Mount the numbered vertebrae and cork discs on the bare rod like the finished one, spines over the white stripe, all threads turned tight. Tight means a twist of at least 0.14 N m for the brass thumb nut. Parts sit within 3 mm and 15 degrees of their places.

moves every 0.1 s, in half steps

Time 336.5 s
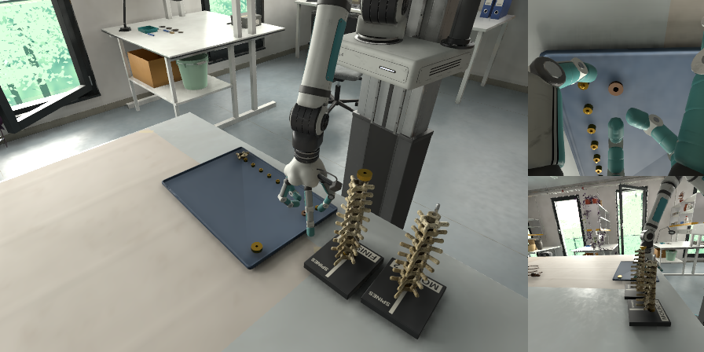C536 R524646422500600500404500528040t500454646i611464631m511516631r489515631l389464630e550494464

Rt500486500
Rt500489500i501500500
Rt500489500
R501496504t500493500
R501492504t500496500
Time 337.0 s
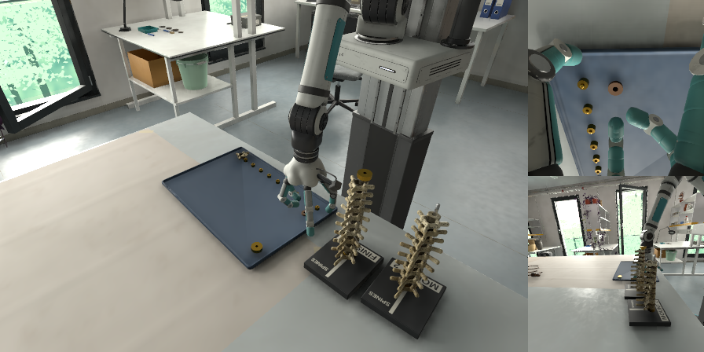C536 R523646422500600500404500527056t500432646i613463629m511516633r488516633l387463629e550494464

R500488503
R501488502t500501500
R501486502t500503500
R501486504t500504500
R501486504t500504500
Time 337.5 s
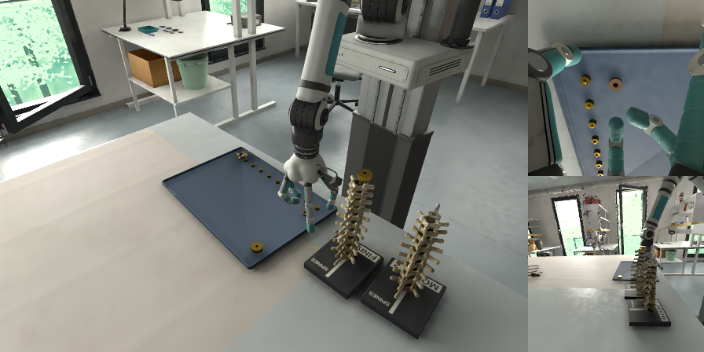C536 R523644422500600500404500527056t500432647i613463629m511516633r488516633l387463629e550492465

R500486503t500504500
R500486500500498500500
R502490499
R504496499500498500500
R504500499500496500500
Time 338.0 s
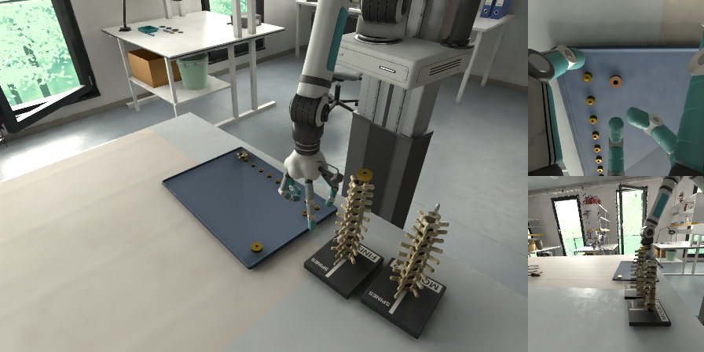C536 R524641422500600500404500526053t500436646i613463629m511516633r488516633l387463629e551490466

R503502500t500499500
R503502500500496500500
R503502500t500494501i499500501m498497498r502497498l501501501
R502502499498498501500t500506501i497501503m495492494r505493494l503502503
R503502500498498501500t500518500i494502506m492489491r508489491l506502505
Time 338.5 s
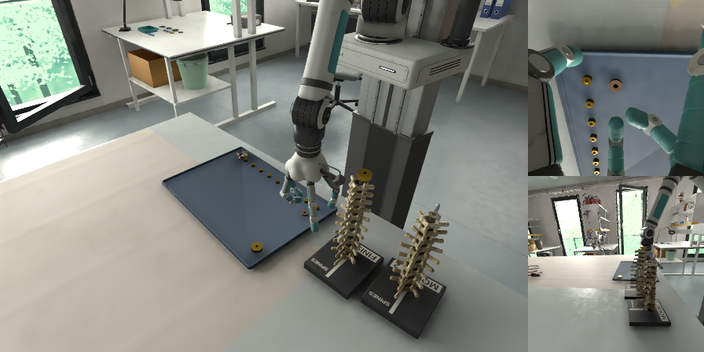C536 R524642421500600500403500523053t500433647i613464629m511515632r489515632l388463630e551491465

R503502500500498500500t500520499i493502506l506502505
Ri493502506l506502505
Rt500506499i494502505m497498498r504497498l506502505
Rt500502500i494502505m497500499l506502505
Rt500496497i508497493m505511507r495509506l492497493
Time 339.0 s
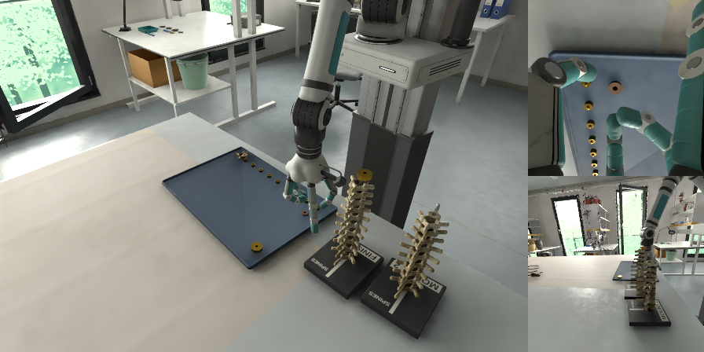C536 R524643421500600500403500522025t500454646i603467638m506505625r494506626l397466637e551492465

Rt500517486
Rt500521487r495509506
R503498503t500523490
Rt500513496
Rt500507499i501500499
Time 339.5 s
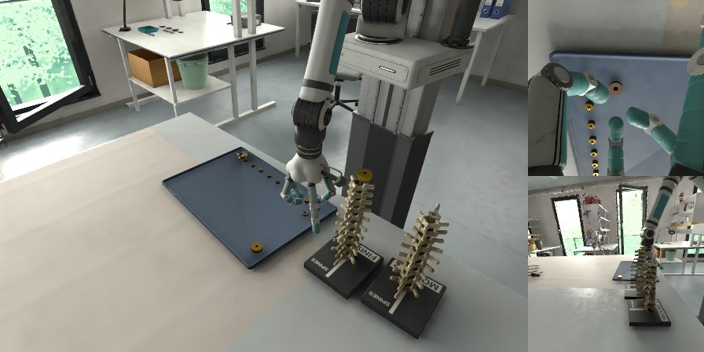C536 R525643421500600500403500522026t500475633i612463630m512515632r489515632l388463630e551492465

Rt500503498m498498499r502498499
Rt500506495i497501503m495494496r505494495l503501503
Rt500501500i500500499m500500501r500501500l500500499
R501508504m501502501
R501526504
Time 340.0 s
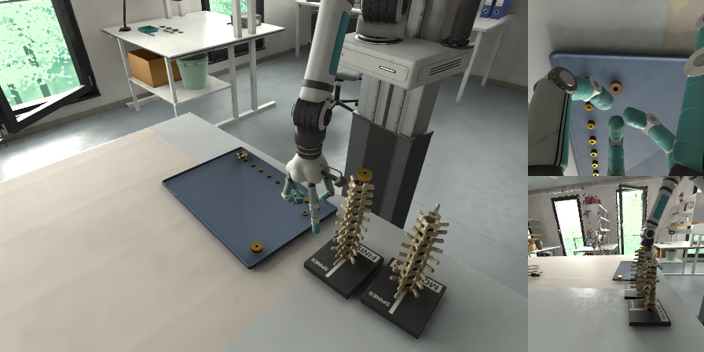C536 R525643421500600500403500522019t500481631i610464631m510514632r490514631l390464631e551492464

R500538503
R498534501i502499498l498500498
R500528503
R503524503i502499498
R503520503i504499496l498499498
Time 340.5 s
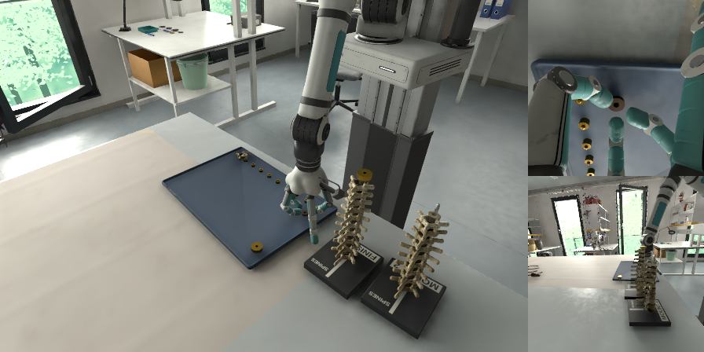C536 R525653421500600500403500522023t500481632i608464633m511516632r489516632l392465634e549499461

R501514502
R500510503l498499498
Rt500501501m500499501r500499501l494498495
Rt500504501m498497501r502497501
hold
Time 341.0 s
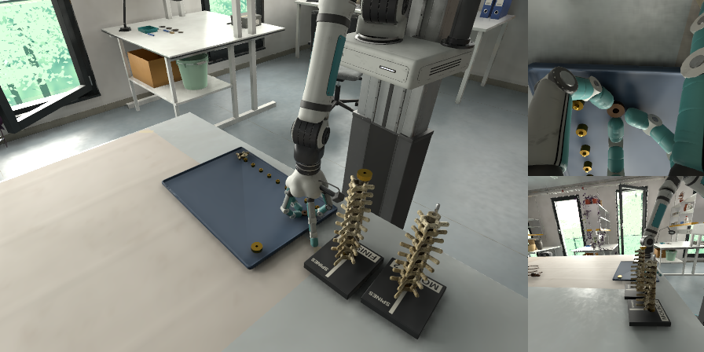C536 R525654421500600500403500522020t500482632i609465633m510514632r489514632l391464632e549501460

Rt500504501m498497501r502497501
Rt500503501m498497501r502497501
Rt500499500m501500500r500501500
Rt500501499i502499498m499499499r501499499l501500500
Rt500501498i499500500l503501503
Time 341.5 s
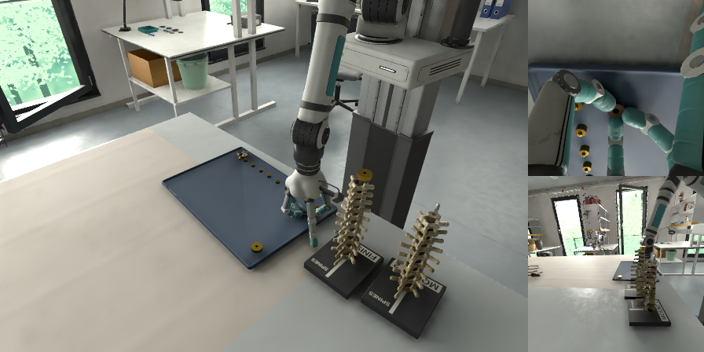C536 R524654421500600500403500522014t500485631i608465633m509512631r491512631l390464632e549501460

Rt500502499i498501502m499498499l504501504
Ri498501502l503501502
hold
R503496503
R503488503i499500500m499499500l499500499
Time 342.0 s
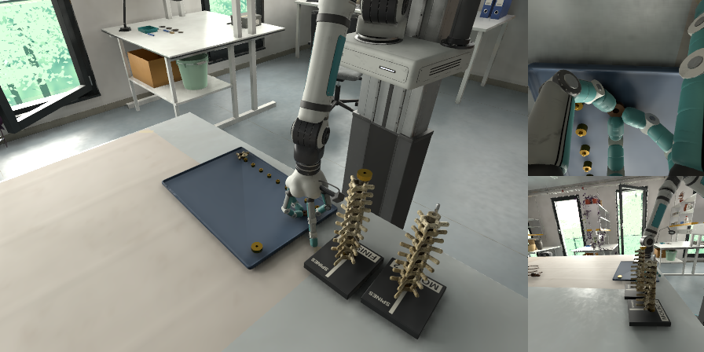C536 R525654421500600500403500522014t500486631i605466636m509512631r491512631l398467638e549500460

R501478504
R501472504i499500500r502498499
R500470503t500502499i495502504m498498499l498499498
R500470503t500503499i494502504m498498498r503497498l499500499
Ri494502504l499500500
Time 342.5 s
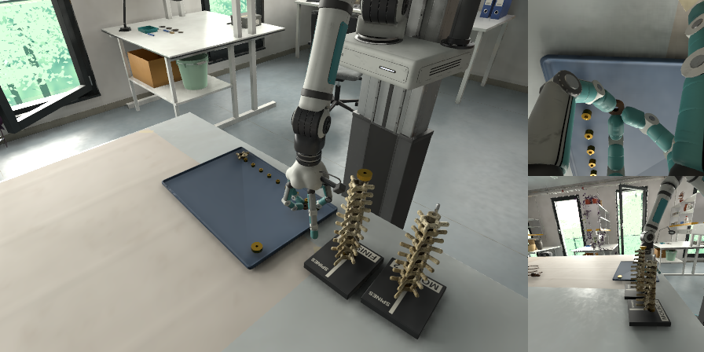C536 R525648421500600500403500522013t500486631i601467639m509512632r491512632l401468640e550495463

R501492502i495502503m498497498l499500499
Ri494502503
Ri494502503l500499500
R500496503t500504497i494502503l504501502
R500478503i495502503
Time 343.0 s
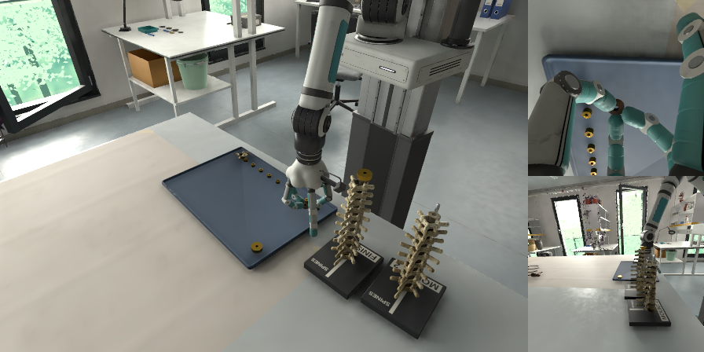C536 R525646421500600500403500522013t500486632i592470644m509512632r491512632l402468641e550495463

R501456504r502497497l502501501
R503436503m497497498l503501502
R501422502l504502502
R502408499
R504398499
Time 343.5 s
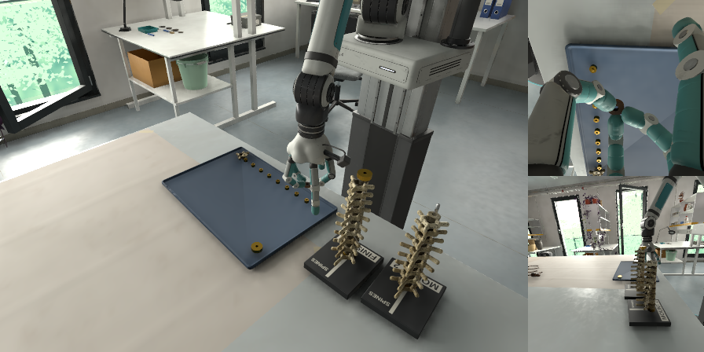C536 R525626420500600500403500522013t500486632i589471645m508512632r491512632l408470644e555483471

R505392496l503501501
R506392495
R506392495
R508394494
R516398481500498500500
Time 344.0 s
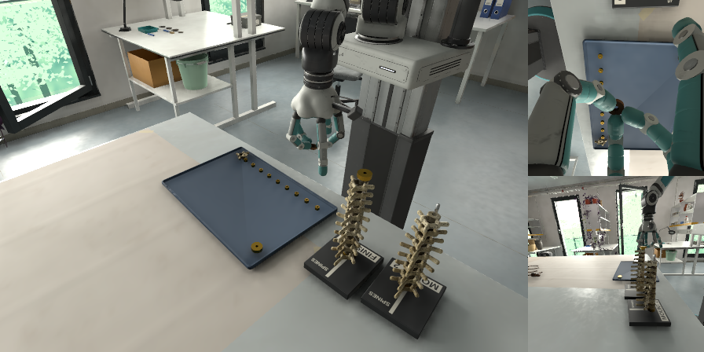C536 R527597418500600500402500522013t500486632i589471645m508512632r491512632l410471645e565469484

R527410467500496500500
R545438444502496499500
R557466428502496499500
R564490420500496500500
R565500419500496500500
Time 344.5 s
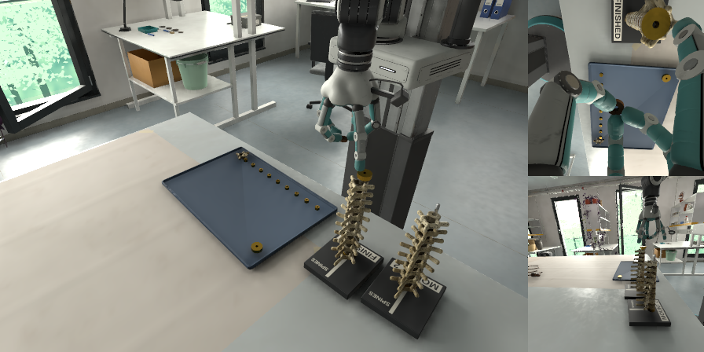C536 R541586400500600501402500518013t500486632i589471645m508512632r491512632l410471645e571468482

R567504418499496498500
R567504418497494500500
R565504419
R565504419499496498500
R563504423499496498500
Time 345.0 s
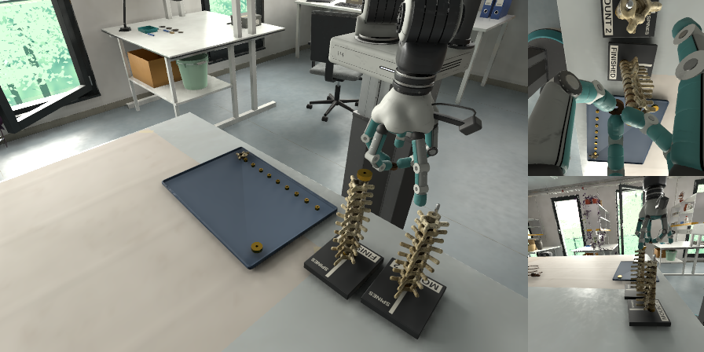C536 R557588379500600500401500515013t500486632i589471645m508512632r491512632l410471645e576478467

R559502427499496498500
R551502439498496501500
R541502450498496501500
R532500463
R522498474499498498500
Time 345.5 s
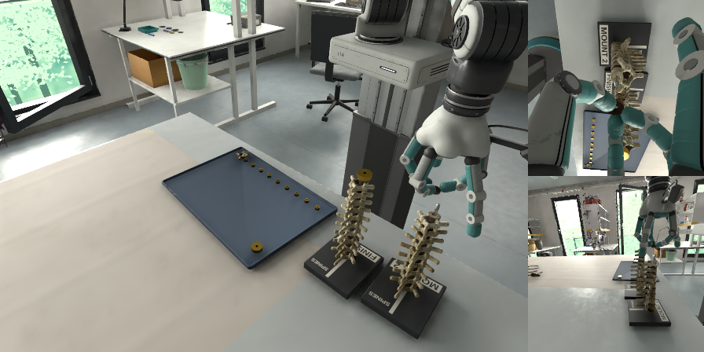C536 R570589361500600501401499511013t500486632i589471645m508512632r491512632l410471645e581488457

R514498488
hold
R501498504
hold
R500500503
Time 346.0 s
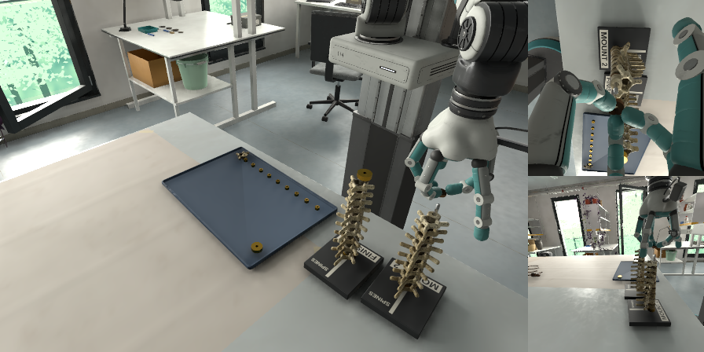C536 R571589360500600500401500511013t500486632i589471645m508512632r491512632l410471645e582490456

R503508500
R506518500500502500500
R504520502500512500500
R501514502498524501500
R500508503498542501500
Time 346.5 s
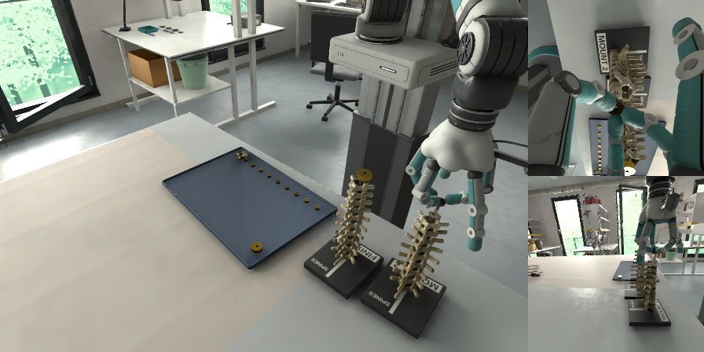C536 R572593359500600500403500524013t500486632i589471645m508512632r491512632l410471645e582492454

R501504504499560498500
R501502504499568498500
R500502506500568500500
R501504504500564500500
R500504503500556500500
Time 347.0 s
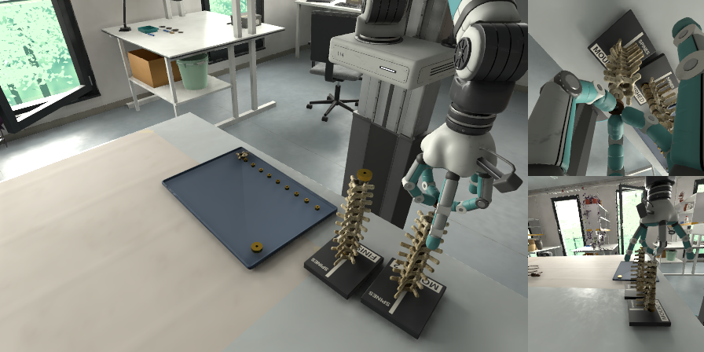C536 R572595360500600500434500575013t500486632i589471645m508512632r491512632l410471645e582492454

R500502503500534500500
hold
hold
hold
R501514504
R501528504t500503498m498498498r501497498
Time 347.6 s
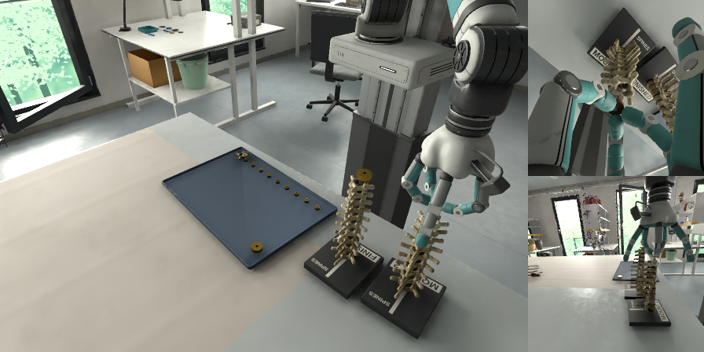C536 R572596360500600500442500581013t500486632i589471645m508512632r491512632l410471645e582493453

R501522504t500501499m499499499r500499499
Rt500499500m501500500r500501500
Rm501501500
Rt500499500r499501500
Rt500496500i509497495m502503500r498503500l491497495
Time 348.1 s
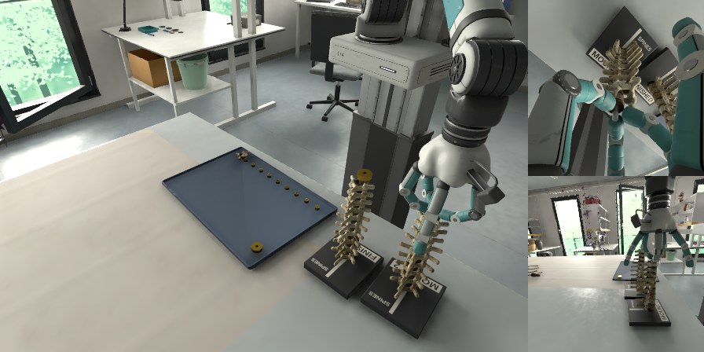C536 R572600360500600500441500581014t500485632i589471645m509512632r491512632l410471645e581494453

Ri513496492l487496492
Ri518494489r499502501l487495492
R500494503t500498501m502502501r499502501l488496492
R500484503t500495501i511496491m503504501r497504501l491497493
R500474503i507498494l492497494
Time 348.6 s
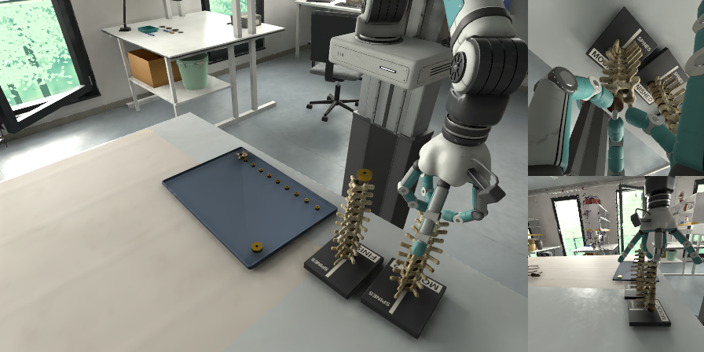C536 R572599360500600500441500581023t500480633i607465634m511515632r489516632l394466635e581494453

R501478504i505498495m502503500l493498495
hold
hold
Rl499500499
Rl498499498
Rt500492506m505507506r495506506
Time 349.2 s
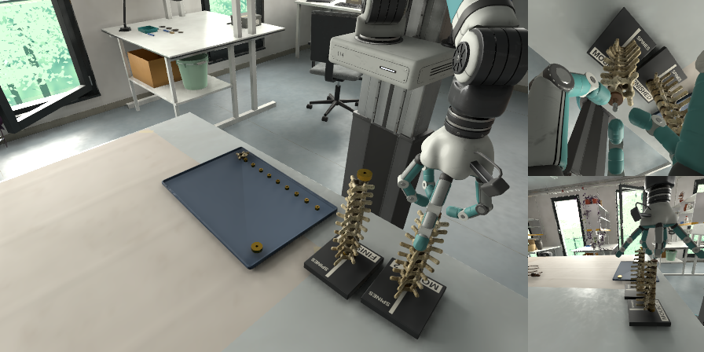C536 R572596360500600500441500581030t500477633i612463629m513518633r486519633l389464631e582493454

Rt500474514m517523515r483523515
Rt500454516m530541516r470541516
Rt500447509m531543509r469543509
Rt500461501m526535500r475535500
Rt500475496r486520496
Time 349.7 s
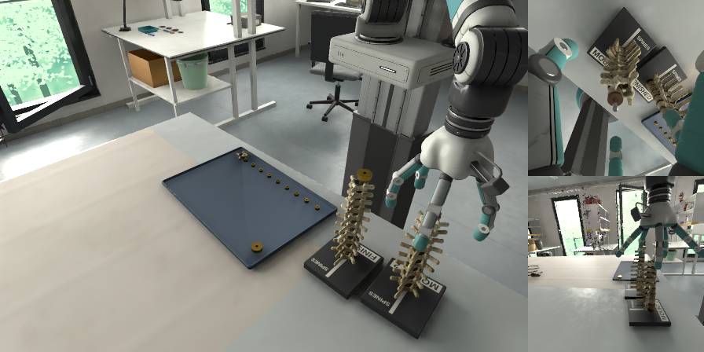C536 R572596360500600500441500581141t500421649i612463629m546563649r454563649l387463629e582493454

Rt500489497
hold
Rt500498500
Rm500501500
hold
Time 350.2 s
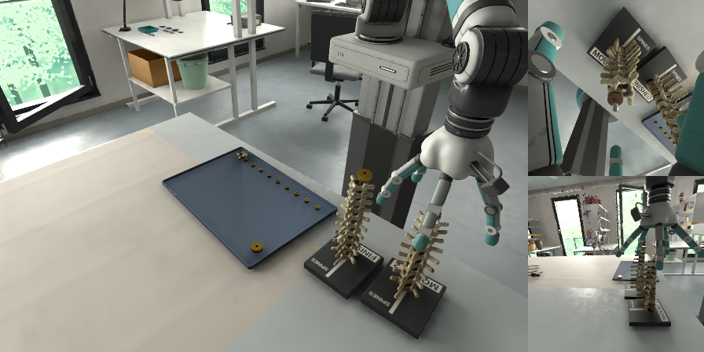C536 R572596360500600500441500581158t500410646i612463629m553572647r447573647l387463629e582493454

R503486503t500507500m498497500r502497500
R503466503t500510500m496494500r504494500
R495448512t500512500m494492500r506492500
R484442527500498500500t500510500m494492500r506491500
R469452550500496500500t500507500m493491500r506491500
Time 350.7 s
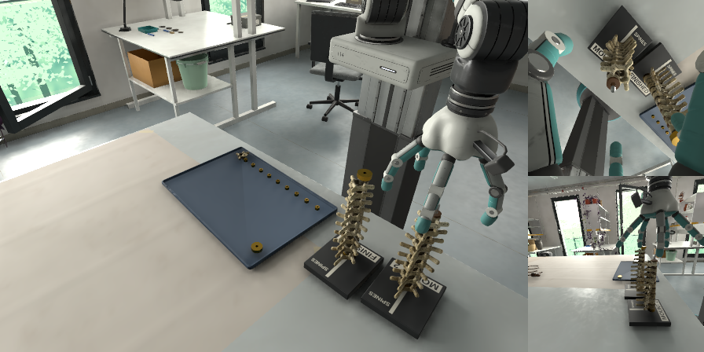C536 R570587362500600500441500581142t500422647i612463629m547564647r453564647l387463629e581488457

R453476574500494500500t500505500m494491500r507491500
R441496589500494500500t500504500m494492500r507491500
R438506591500492500500t500505500m494492500r507491500
R440514593501492502500t500506500m493491500r507491500
R441520591501492502500t500507500m493491500r507491500
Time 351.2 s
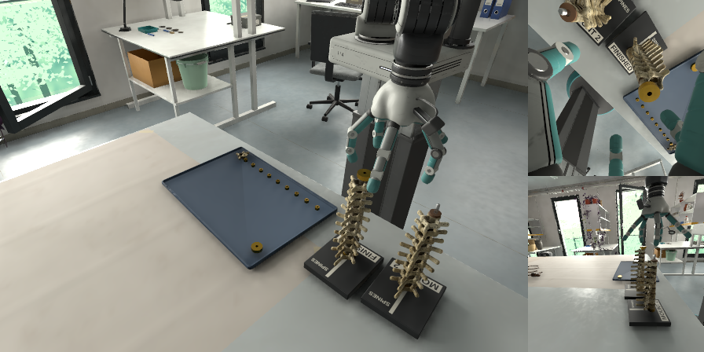C536 R555586384500600500436500577115t500431647i612463629m538552647r463551647l387463629e576474472

R443528590500492500500t500508500m493491500r507490500
R441534589500494500500t500508500m494491500r507490500
R443536587501494502500t500508500m493491500r507490500
R443538587501494502500t500508500m493490500r507490500
R444538586500494500500t500508500m493490500r507490500
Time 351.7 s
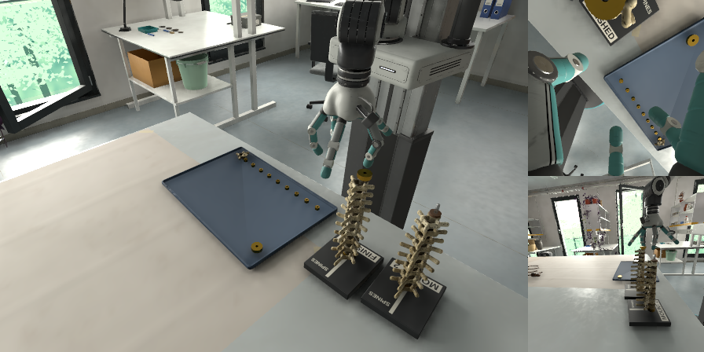C536 R539596407500600500431500572085t500442647i612463629m528539647r473537647l387463629e570469481

R443540587500492500500t500509500m493490500r507491500
R443540587501492502500t500510500m496495500r503496500
R443538587501494502500t500511500m496495500r503496500
R444538586500494500500t500512500r501498500
R444538586500492500500m499499500r501499500
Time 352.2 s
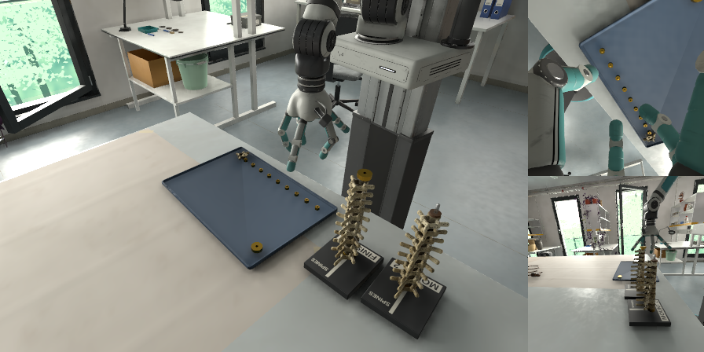C536 R523607430500600499426501568060t500458647i612463629m521529647r479529647l387463629e562468487

R443538587501492502500t500506498i499501502m496494498r504495498l501500501
R443540587501494502500t500502500i501500500m500499500r500499500
R444540586501494502500t500503499m499499499r501499499
R444538586500494500500t500502501m501502501r498502501
R443538587500492500500t500502500m501501500
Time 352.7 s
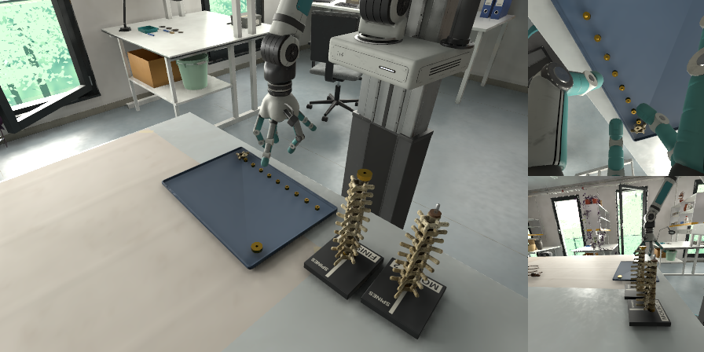C536 R509617451500600500422500563052t500464646i613464629m520527646r481527646l388463629e550471492

R443540587501492502500m501501500
R444540586500494503500
R444538586500494503500
R444538586501494502500
R446536582501494502500
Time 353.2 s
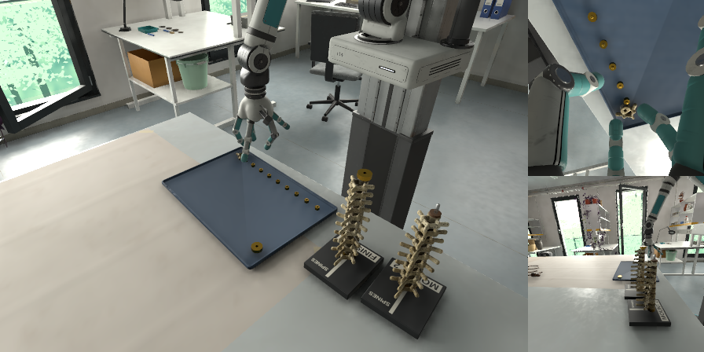C536 R493628474500600499418500558054t500465647i612464630m521528646r479528647l388463630e536477499

R453532574500494500500
R459528563500494500500
R467522551501496502500
R477516538501498502500
R485508523501498502500
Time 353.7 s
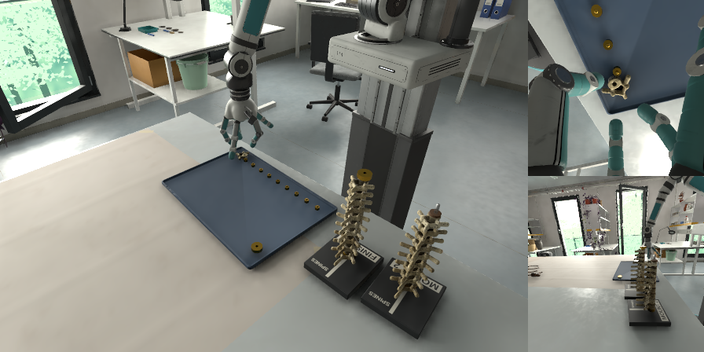C536 R481637492500600500416500554054t500465647i612464630m521528646r479528647l388463630e526484507

R496504511
hold
hold
hold
hold
hold
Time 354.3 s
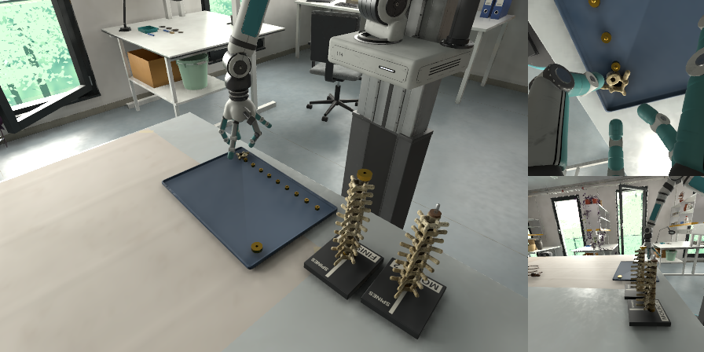C536 R481638493500600500415500553054t500465647i612464630m521528646r479528647l388463630e525484507

R502498499
hold
hold
hold
R501520502t500503500m498498500r502497500
R501540502t500502499i501500499m499499499r502498499
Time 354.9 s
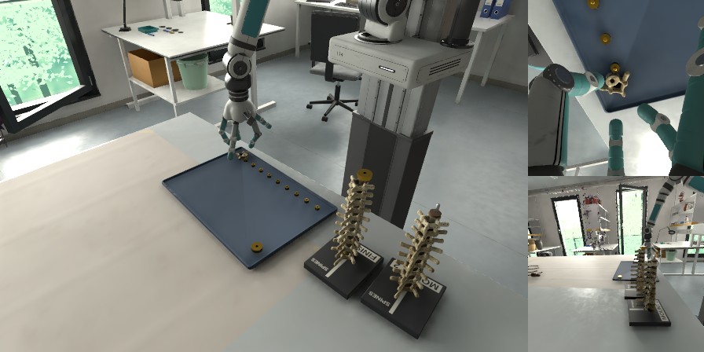C536 R481638493500600500415500553054t500465647i612464630m521528646r479528647l388463630e525485507

R501546502t500508497i499500501m496494498r505493497l502501501
R501540502498498501500t500502500i501499499m499499500r501498500l500500499
R504532502t500503500i501499499m499498500r502498500l499500499
R501524502500500500500t500507498i499500501m496495498r504494498l503501503
R501512502t500498501i501500499m501501501r500501501l499500499
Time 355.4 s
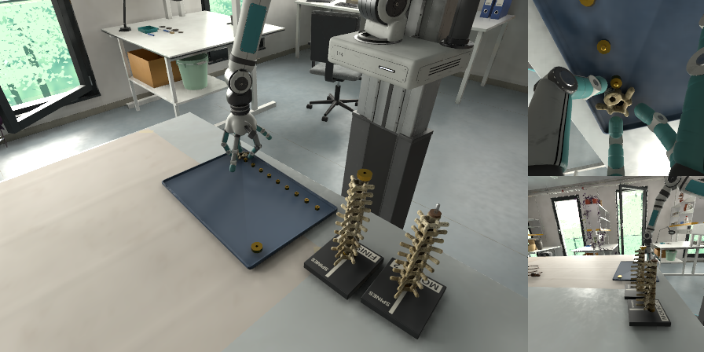C536 R481649493500600500415500553044t500471646i612463630m518525646r482524646l388463629e519493505

Rt500497501m500501501
hold
Rt500500501m500500501r500499501
Rt500505500m498497500r503496500
Rt500508500m496494500
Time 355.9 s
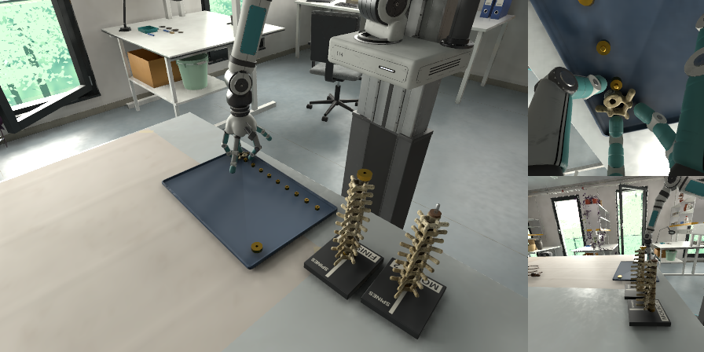C536 R481650493500600500415500553043t500471646i611464631m517524647r483523647l388464629e519493505

Rt500505500m497496500r503495500
Rt500504500m497496500r503495500
Rt500504500m497496500
Rt500504498i501500499m498496498r503497498
Rt500510495i499500501m495493496r505493495l502501502
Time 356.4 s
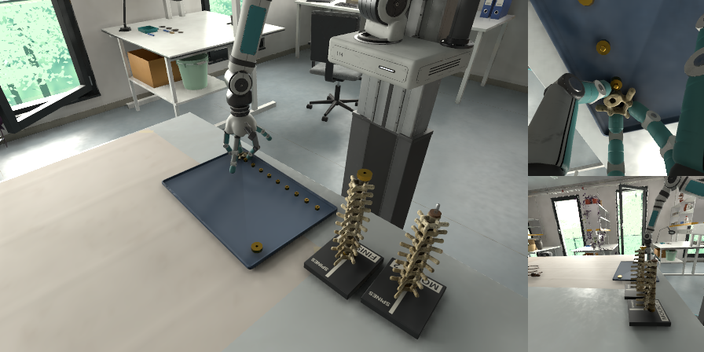C536 R481650493500600500415500553030t500477647i611464631m513519647r487518647l388464629e519493505

Rt500514493i495501504m493490494r508490493l504501504
Rt500512494i493502505m494492495r506491495l506502505
Rt500512494i493502506m493491495r506491495l506502505
Ri494502505l506502505
Ri494502504l506502505
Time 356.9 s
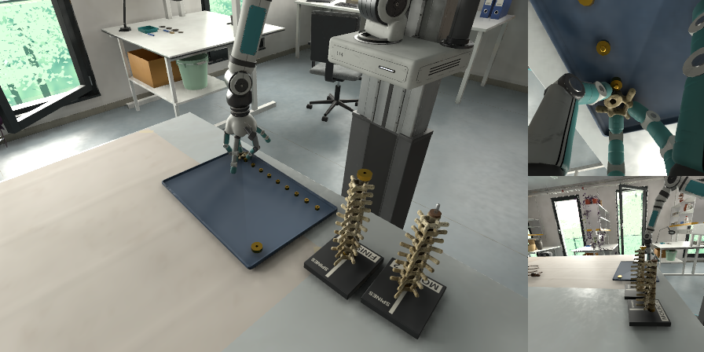C536 R481650493500600500415500553027t500479646i604466637m513518646r488517646l393465634e519493505

Rl506502504
R501492502t500510495i498501502m495493496r505492496l506502504
R501484502t500507496i495502503m496495497r504494497l506502504
R501468502i495502503l507502504
R503452500i497501502l507502504
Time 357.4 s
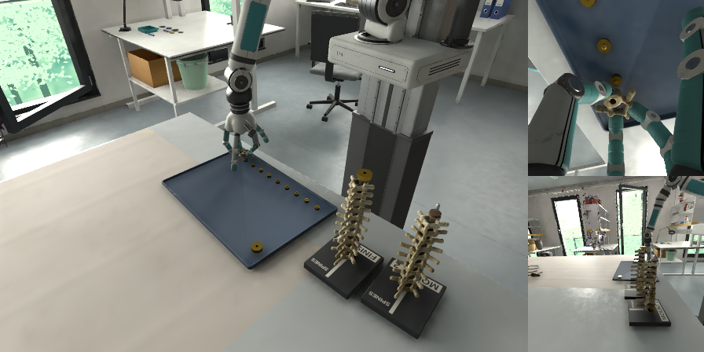C536 R481647493500600500415500553028t500478646i596469642m513518646r487517646l403468641e521491505

R506434498t500508496i498501501l507502504
R514422491500496500500t500509496i498501501m495494496l505502503
R529416478500492500500i499500500r505493496l504501502
R547416463500490500500t500510495i498500501m495493496
R558418454500488500500t500511495i498501501m494492496r506491495
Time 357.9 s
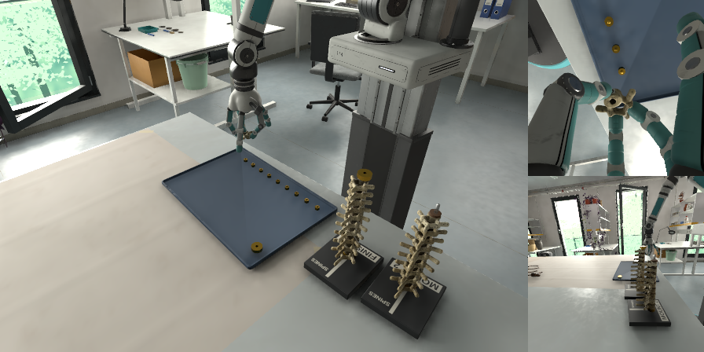C536 R487626488499600500413500548027t500478646i593470643m513518646r487517646l410471645e535475506

R561418451499486498500t500513493m493491495r507490494
R562420453500484497500t500514493m493490495
R561420454500484497500t500513493i499500500m493490494
R559420453499486498500i498500500
R561420451500486500500
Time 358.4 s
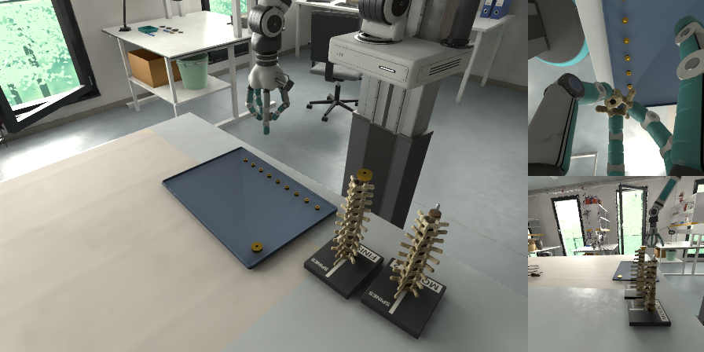C536 R503604474500600500407500536027t500479645i590471645m513518646r487517646l411471645e557462507

R562422450500486500500
R561426446499484498500
R561438436499482498500
R560448426499482498500
R558464417500480497500
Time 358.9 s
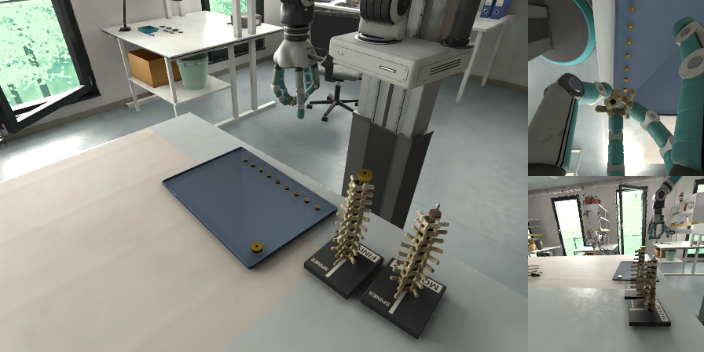C536 R520586457499600500402499521027t500479645i589471645m512518646r487517646l411471645e574456511

R555478410500478497500
R549492403499478498500
R548498402499478498500
R547502403499478498500
R547502403497480500500
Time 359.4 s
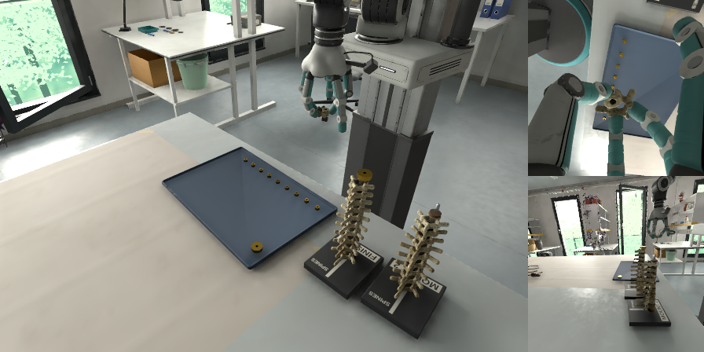C536 R534584431500600501400500500027t500479645i589471645m512518646r487517646l411471645e574459501

R548502402497480500500
R548502402499478498500
R548502402499478498500t500510495i499500501m495492496r506492495
R547502403497478500500t500509496m496493496r505493496
R548500405497478500500
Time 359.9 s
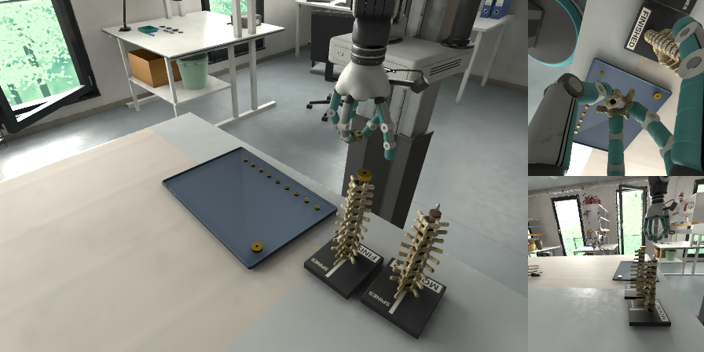C536 R547585403500600500402500480027t500479646i589471645m513518646r487517646l411471645e575466484

R549500403499478498500t500510495m494492496r506492496
R549500403499480498500t500512494m493492495r506491495
R548502405497480500500m493491495r507491495
R546500409498480501500t500508496m496495497r504494497
R544500413500480500500t500509495m495493496r505493496
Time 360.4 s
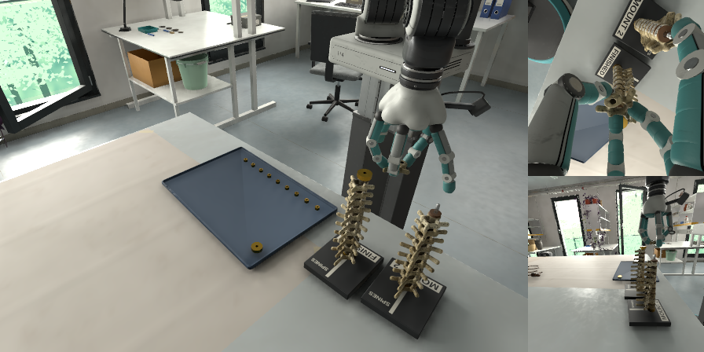C536 R560586376500600501408500461027t500479646i589471645m513518646r487517646l411471645e578478467

R538500424499482498500t500510495
R531500437497486500500t500511494m494492495r506492495
R524498454497490500500t500512494m494491495r507491495
R520498468497492500500
R511498485
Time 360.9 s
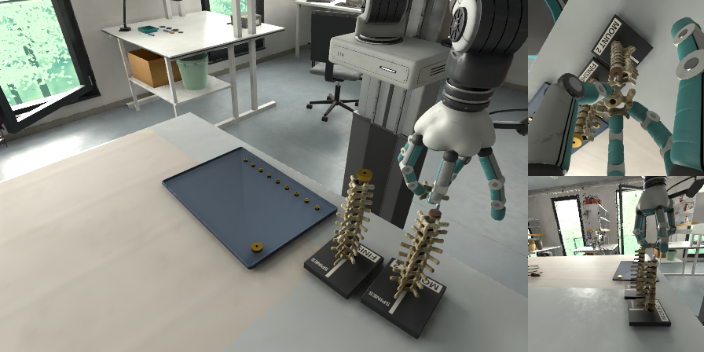C536 R568586360500600500413500450027t500479645i589471645m513518646r488517646l411471645e580490456

Rt500510495m494493496r505493496
Rt500508496m496495497r504494497
hold
R500498503
hold
